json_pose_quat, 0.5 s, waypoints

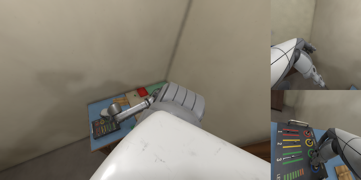R 492 -227 63, 0 0 -100, 96 27 0, 2, tips 18 38 122, 19 63 124, 7 49 68, -11 47 60. L 281 418 756, 50 -55 -67, -80 -60 -11, 104, tips 9 10 133, 25 -112 135, 7 -113 135, -11 -113 131. Base. Head -58 47. Camera 95 -66 822, 36 -57 -74, -84 -54 0
{"right": {"position": [0.492, -0.227, 0.063], "rotation": [0.001, 0.602, 0.798, 0.000], "gripper": 0.002, "thumb": [0.018, 0.038, 0.122], "index": [0.019, 0.063, 0.124], "middle": [0.007, 0.049, 0.068], "ring": [-0.011, 0.047, 0.060]}, "left": {"position": [0.281, 0.418, 0.756], "rotation": [0.137, 0.807, -0.429, 0.383], "gripper": 0.104, "thumb": [0.009, 0.010, 0.133], "index": [0.025, -0.112, 0.135], "middle": [0.007, -0.113, 0.135], "ring": [-0.011, -0.113, 0.131]}, "base": [0.000, 0.000, 0.000], "head": [-1.004, 0.828]}

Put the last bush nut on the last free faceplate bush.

{"right": {"position": [0.492, -0.227, 0.044], "gripper": 0.000, "thumb": [0.018, 0.045, 0.120], "index": [0.020, 0.056, 0.121], "middle": [0.007, 0.048, 0.068]}}
